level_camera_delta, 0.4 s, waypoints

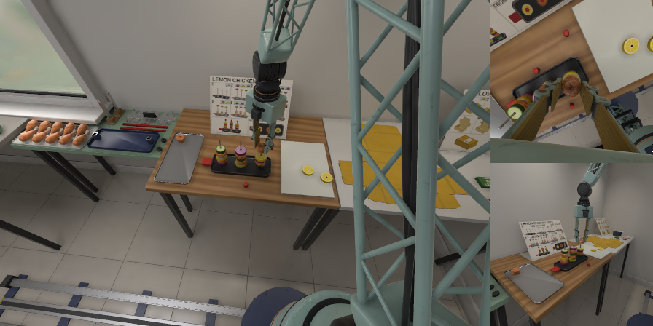R 73 624 602, 0 100 -1, 74 -1 -67, 46. Camera 786, 0 78 63, 100 0 0

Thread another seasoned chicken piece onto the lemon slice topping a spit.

R500534500501500500519
